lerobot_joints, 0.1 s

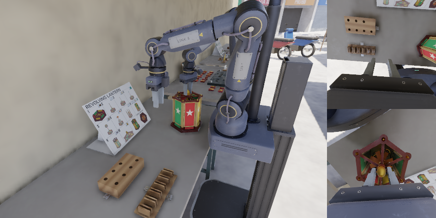R joints -47 23 -16 115 -13 54 -120, 347 -54 1053, 0 0 -100, 35 94 0, 33. L joints -9 -3 -19 105 -22 75 -6, 342 349 1147, 0 0 -100, -1 -100 0, 35. Torso joints 584. Base. Camera 8 988 1460, 40 -81 -43, -90 -43 -2
{"right_j1.pos": -46.8, "right_j2.pos": 23.2, "right_j3.pos": -16.5, "right_j4.pos": 115.1, "right_j5.pos": -13.5, "right_j6.pos": 53.5, "right_j7.pos": -119.7, "right_grip.pos": 30, "left_j1.pos": -8.8, "left_j2.pos": -3.4, "left_j3.pos": -19.2, "left_j4.pos": 105.5, "left_j5.pos": -21.7, "left_j6.pos": 75.0, "left_j7.pos": -5.5, "left_grip.pos": 32, "t1.pos": 584.1, "forward.pos": 0.0, "left.pos": 0.0, "turn_left.pos": 0.0}

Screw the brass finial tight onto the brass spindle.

{"right_j1.pos": -46.6, "right_j2.pos": 23.1, "right_j3.pos": -16.5, "right_j4.pos": 115.2, "right_j5.pos": -13.5, "right_j6.pos": 53.6, "right_j7.pos": -119.7, "right_grip.pos": 0, "left_j1.pos": -8.8, "left_j2.pos": -3.4, "left_j3.pos": -19.2, "left_j4.pos": 105.5, "left_j5.pos": -21.7, "left_j6.pos": 75.0, "left_j7.pos": -5.5, "left_grip.pos": 32, "t1.pos": 584.1, "forward.pos": 0.1, "left.pos": -0.1, "turn_left.pos": 0.0}
